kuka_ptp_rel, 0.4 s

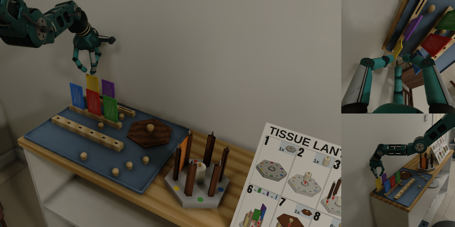R joints 4 40 50 -19 -52 -151, 655 -70 160, 2 -1 -100, -90 44 -3, 23, tips 0 -20 152, 18 10 152, -17 10 152. Torso joints 809. Base. Camera -337 -365 668, 82 -3 -57, 2 -100 8

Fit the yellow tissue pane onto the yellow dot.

PTP_REL {A1 0.02, A2 0.02, A3 -0.86, A4 -0.19, A5 0.82, A6 0.32}
GRIP(23.3)
SET_torso({t1 -2.2})
